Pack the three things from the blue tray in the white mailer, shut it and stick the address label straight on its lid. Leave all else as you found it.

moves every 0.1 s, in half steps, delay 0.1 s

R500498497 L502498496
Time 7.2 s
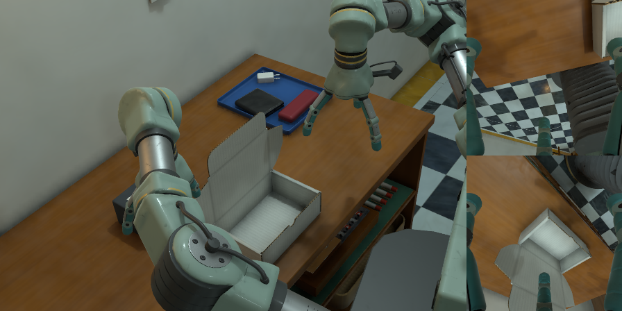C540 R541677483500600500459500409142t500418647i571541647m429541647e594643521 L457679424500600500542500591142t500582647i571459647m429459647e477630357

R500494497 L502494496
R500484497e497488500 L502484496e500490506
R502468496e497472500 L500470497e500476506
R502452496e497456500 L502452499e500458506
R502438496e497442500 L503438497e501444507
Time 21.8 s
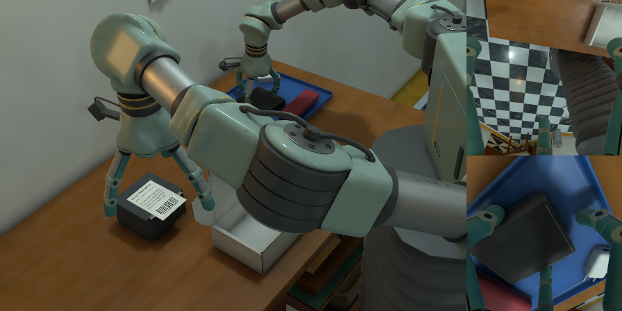C540 R493730593490599510530494595095t500442647i543525647m450531647e557638564 L459641408500600500500500600142t500582647i571459647m429459647e506592355

R503490497m502495500
R503464497t500503500i503502500m502496500
R503430495t500503500m503497500
R510396484502508499500m503497500
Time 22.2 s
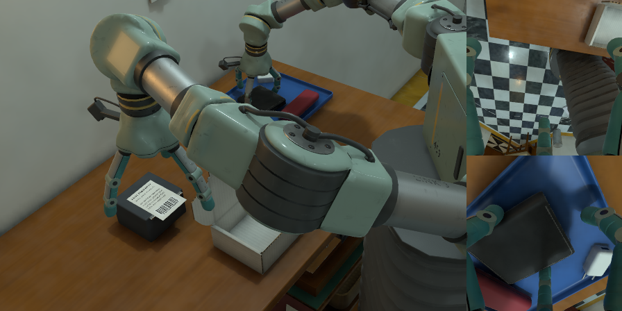C540 R493728593490599510530493595099t500442647i547527647m449531647e558638564 L459641408500600500500500600142t500582647i571459647m429459647e506592355

R521382466502518496500
R543398436501536492500t500504500i498499499m507494500
R559426409503554487500t500506500i496497500m510492500
R572456387503566485500i495497500
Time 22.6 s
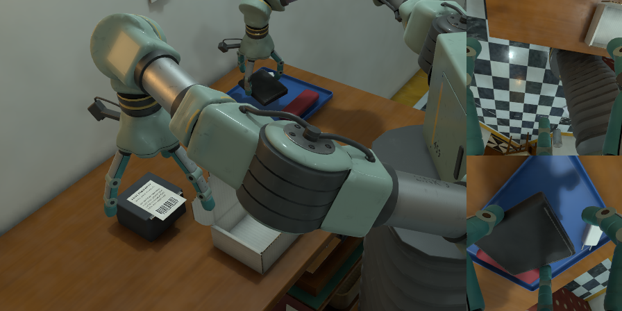C540 R496712588494599511540492592099t500442646i547527647m449532646e565633567 L459641408500600500500500600142t500582647i571459647m429459647e506592355

R579476376504572483500t500505500i498499500m506493500
R582486374504576483500i501500500m503494500
R584492372503576482500t500504500i503501500m502495500
R585492371503576482500i503502500
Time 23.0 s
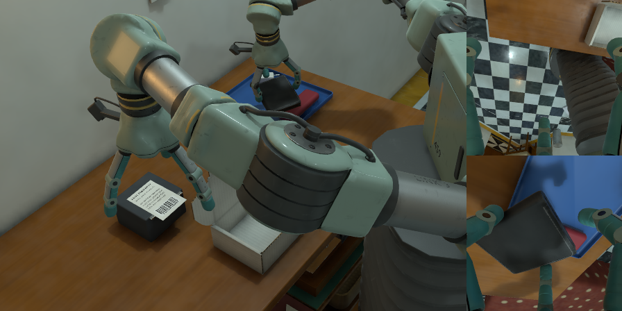C540 R508708570506599513570486570096t500441646i544526647m451531646e573633568 L459641408500600500500500600142t500582647i571459647m429459647e506592355

R585494371503576482500t500503500i503502500m502496501
R585494371503576482500
R584494372503576482500
R584494372503576482500m502496500
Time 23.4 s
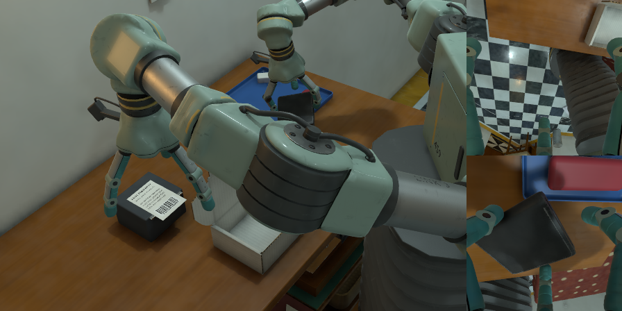C540 R521708550520598510590478537100t500441646i547527647m449532647e574634568 L459641408500600500500500600142t500582647i571459647m429459647e506592355

R584494372503576482500m503496500
R582494371503578482500t500504500i499499500m504495500
R577494370504580483500t500505500i497498500m508494500e472496498
R561494368506582485500t500506500i496498500m509493500e461496494
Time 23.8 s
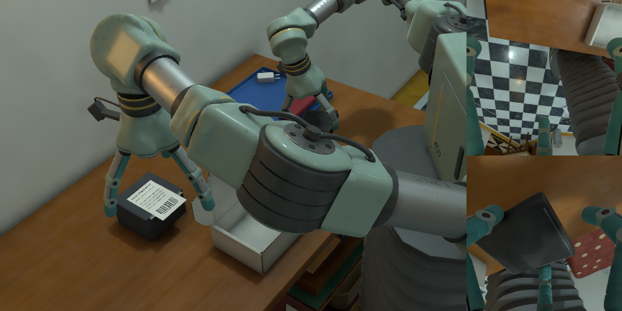C540 R533708530531595501595469499100t500441646i547527647m449531647e572634568 L459641408500600500500500600142t500582647i571459647m429459647e506592355

R544494366505586488500m507494500e448494491
R519496364508588491500t500505500i499500500m505494500e428496482
R495496363510588494500t500504500i502501500m503495500e410496476
R466498366514588498500m502495500e390496465
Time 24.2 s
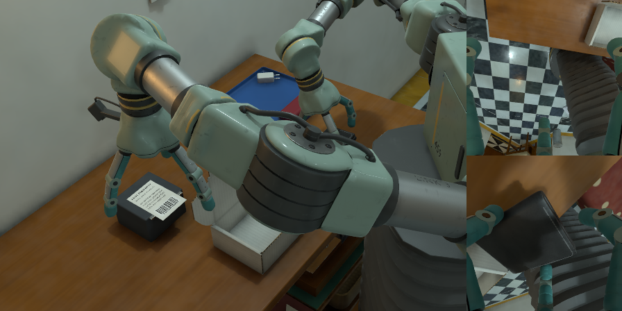C540 R540707510535593490583465457096t500441646i544526647m451532646e566633567 L459641408500600500500500600142t500582647i571459647m429459647e506592355

R442500369517586501500i503501500m502496500
R421500375518584506500t500503500i502501500m502496500
R410502380519582507500i502501500
R402502384521580509500
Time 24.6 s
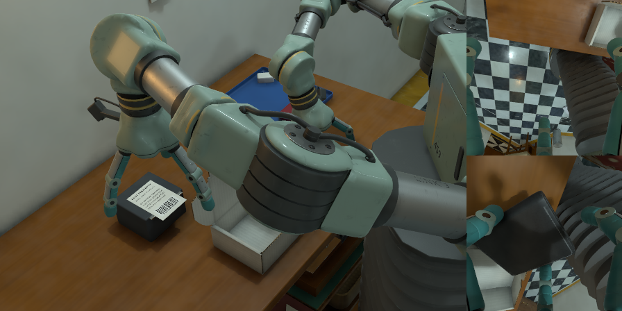C540 R531708490529595485555471422099t500441646i547527647m449532646e548633560 L459641408500600500500500600142t500582647i571459647m429459647e506593356

R399502386521578509500m502497501
R399502386521578509500i501501500
R399502386521576509500e384510393
R402500389521574509500t500504500i498499500m507494500e393508388
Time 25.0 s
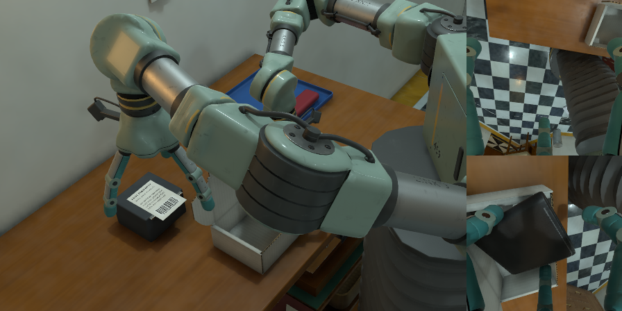C540 R515709473519597487519483403100t500441646i548528647m449532647e528635548 L459641408500600500500500600142t500582647i571459647m429459647e506592356

R411500397519568507500t500507501i493496500m512490500e407506393
R437500425514550507500t500509501i491495500m514489500e437504422
R466498456t500508500i494497500m509491500
Rt500507500i500499500m505493500
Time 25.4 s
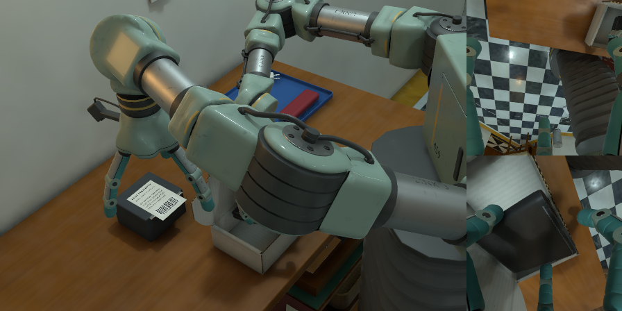C540 R501709459512599491487493401093t500441647i542524647m452531647e513636532 L459641407500600500500500600142t500582647i571459647m429459647e506592356

Rt500506500i504502500m502493500
Rt500505500i505503500m502494500
Rt500504500i505503500m501495500
hold
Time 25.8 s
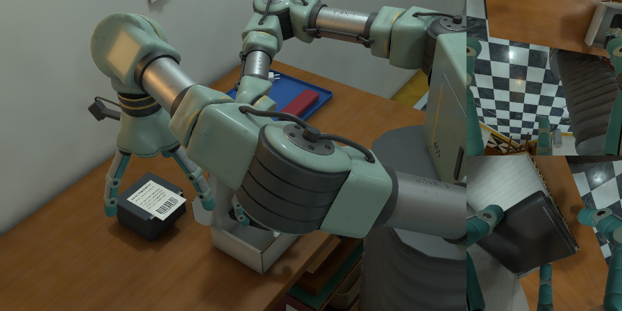C540 R500709458510599491484493402096t500441647i545526647m451531647e511636529 L459641408500600500500500600142t500582647i571459647m429459647e506592355

Rt500503500m502496500
R502498499i502501500
Rm502497500
hold
R503498500
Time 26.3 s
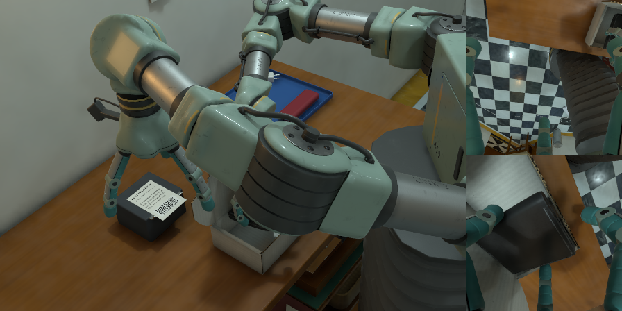C540 R500709458510599491484493402100t500441647i548527647m449532646e511636529 L459641407500600500500500600142t500582647i571459647m429459647e506592356

Rt500504500i499500500m504495500
Ri498499500m506494501
R502498499t500505500
Ri498499500
R503506497504500505500
R505520496512500514500t500504500m504495500
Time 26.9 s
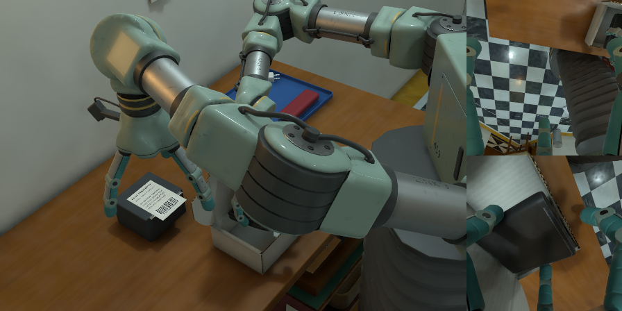C540 R500709458510599491484493402098t500442646i546527647m450531647e511636530 L459641407500600500500500600142t500582647i571459647m429459647e506592356

R505540496517500520500i501500500
R505558496515500518500t500503500m503496500
R503570497512500514500i502501500
R503574497m502496500
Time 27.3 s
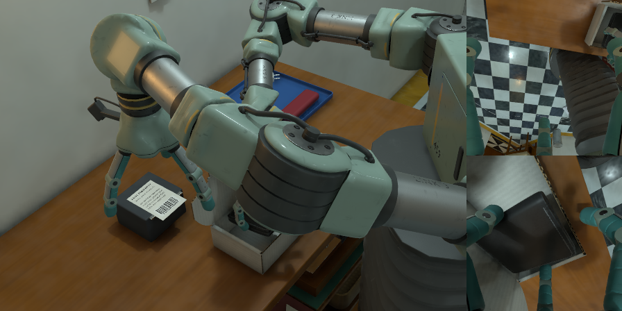C540 R500714458503600498484498401098t500441646i546527647m450531647e509637526 L459641408500600500500500600142t500582647i571459647m429459647e506592356

R502568499i502501500
R503554500i501500500m503496500
R503540500t500504500i499499500m505495500
R503530500t500505500i497498500m508493500
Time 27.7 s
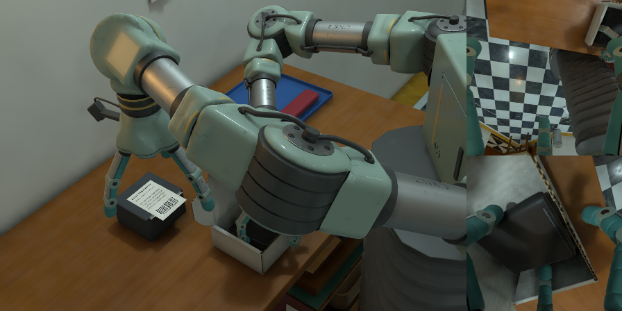C540 R500726458500600500484500401100t500441646i548527647m449532647e508645524 L459641407500600500500500600142t500582647i571459647m429459647e506592356

R503522497t500503500i498499500m504497500
R502514499t500499500i501501500m499500500
Rt500498500i503502500m497501500
Rt500497500i505503500m496501500
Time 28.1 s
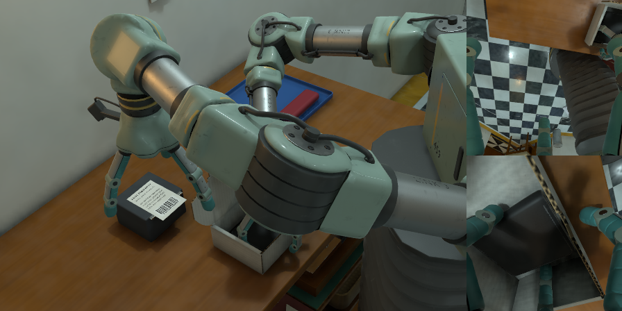C540 R500730458500600500484500401098t500441646i546526647m450532646e509648523 L459641407500600500500500600142t500582647i571459647m429459647e506592356

Rt500496500i505503500m496502500
Rt500493500i509505500m493503500
Ri508505500m495502500
Rm497500500
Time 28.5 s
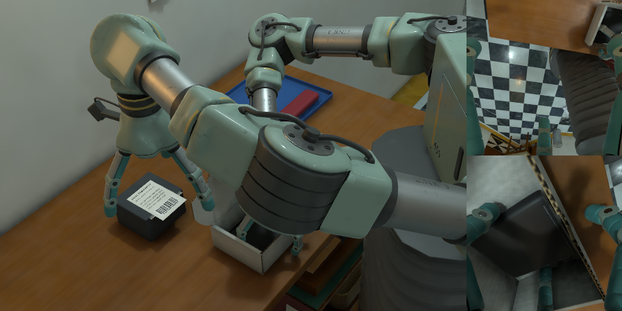C540 R500731458500600500484500401110t500436646i552530647m445534647e509648523 L459641407500600500500500600142t500582647i571459647m429459647e506592356

Rt500499500m498499500
hold
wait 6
R503464497e496474501
R504428499t500506500i498499499m503498500e496450508
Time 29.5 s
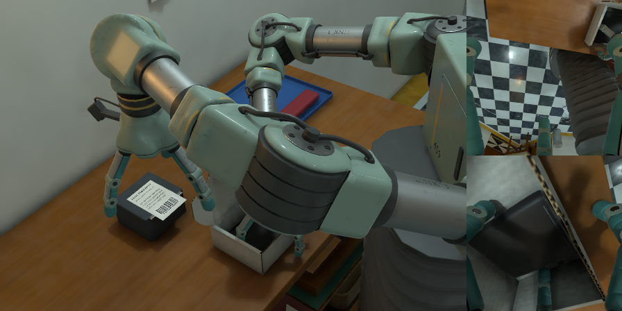C540 R500731458500600500484500401119t500432646i558533647m442534647e509648523 L459641407500600500500500600142t500582647i571459647m429459647e506592356

R508390504499498498500t500514500i491495499m510494500e500424516
R518376516497494497500i491495500m510494500
R542396543495484491500i489494500m510494500
R566428572493474485500t500503500i489494500m510494500
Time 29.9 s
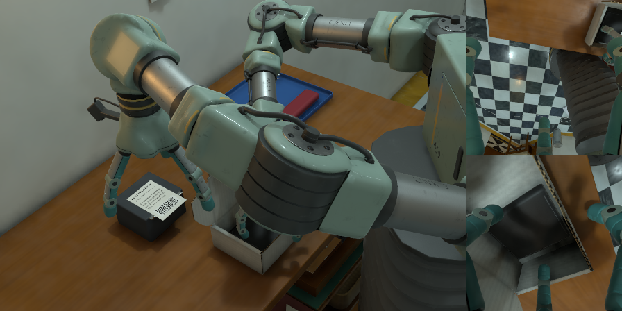C540 R500718459500600499485500401100t500444647i551530646m449529647e509639526 L459641407500600500500500600142t500582647i571459647m429459647e506592356

R585458595489464481500t500502500i490494500m510494500
R594478606488460479500t500504500i490494500m510494500
R598486611486458478500t500507500i490494500m511494500
R598490614486458478500t500509500i490494500m511494500
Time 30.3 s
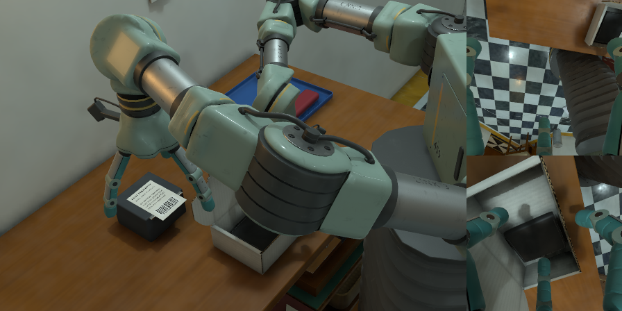C540 R511709471509600495501495400080t500448646i540523647m460523647e520633540 L459641407500600500500500600142t500582647i571459647m429459647e506592355

R592492616488456479500t500512500i491495500m509495500
R583494621490454482500t500512500i496497500m505498500e628488581
R568496628493452485500t500511500i497498500m503499500e625486568
R551496635495452488500t500502500i495497499m506497499e621492557
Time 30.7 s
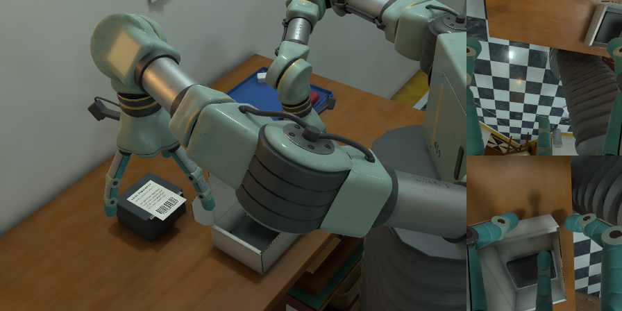C540 R526708489521597492522487403056t500460647i530517647m471517647e540632556 L459641408500600500500500600142t500582647i571459647m429459647e506592355

R529498640496452493500t500502500i499499500m501499500
R510500643497452497500t500503499i497498499m503498499
R490502644501452502500t500508498i493496498m507496498
R476504643502454506500t500502500i501501500m498501500
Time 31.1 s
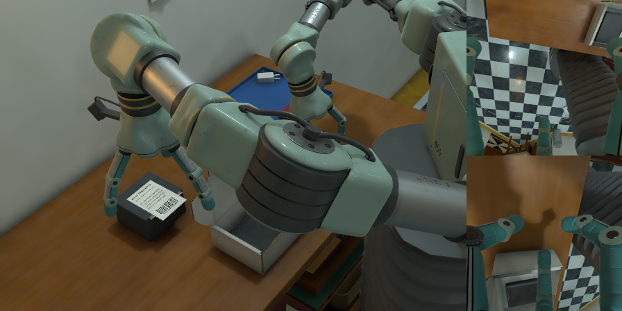C540 R532708510527596495545483412048t500465646i527515646m474515646e560631565 L459641408500600500500500600142t500582647i571459647m429459647e506592355

R465502642505454509500
R459504641505456512500
R458502643505456512500
R456504644505456512500
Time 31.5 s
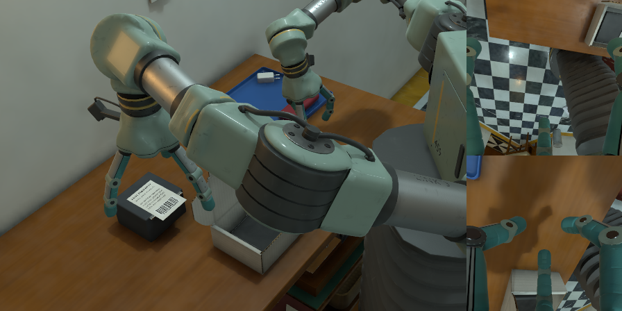C540 R528709533524597501565485426047t500468646i527516646m473516646e571633568 L459641408500600500500500600142t500582647i571459647m429459647e506592355

R456502644505456512500
R455502642505456512500
R456502641506456513500
R456504641506456513500
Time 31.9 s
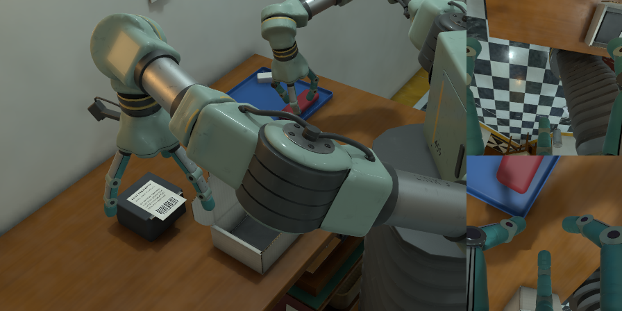C540 R520710555517598507581490442049t500468646i528516646m472516646e577634569 L459641408500600500500500600142t500582647i571459647m429459647e506592355

R459504641506458513500
R456502641505458512500
R456502641505458512500
R456502641505456512500
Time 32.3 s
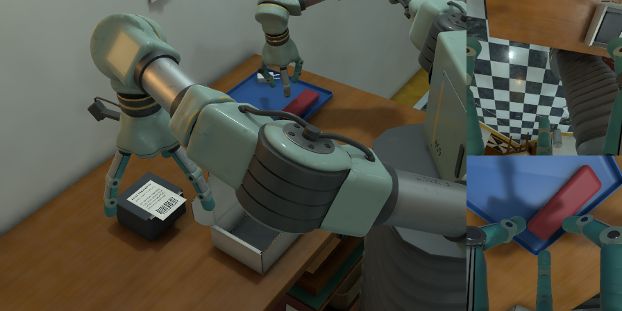C540 R513711577508599512592497462049t500468646i528516646m472516646e577634569 L459641408500600500500500600142t500582647i571459647m429459647e506592355

R456502641503456513500
R458502640503458513500
R460500630503460513500
R464500619505464512500
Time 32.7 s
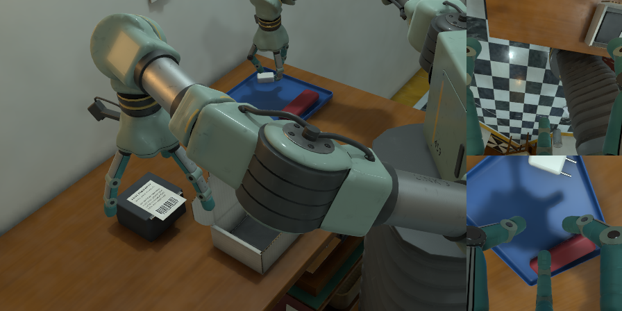C540 R506712599500599513599502484049t500468646i528516646m472516646e571634568 L459641408500600500500500600142t500582647i571459647m429459647e506592355

R470498598506470510500
R480496564505480509500
R490496532504488505500
hold
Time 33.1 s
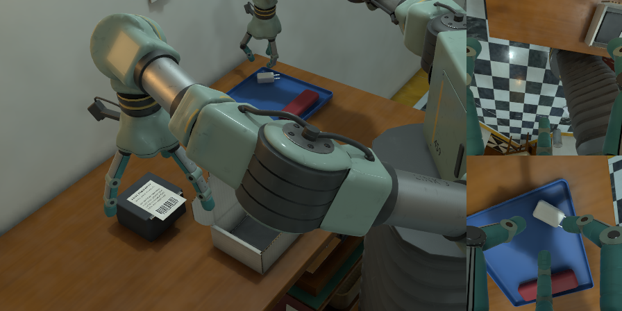C540 R501713616492599514600508501049t500468646i528516646m472516646e559635565 L459641408500600500500500600142t500582647i571459647m429459647e506592355

hold
hold
hold
R502520496
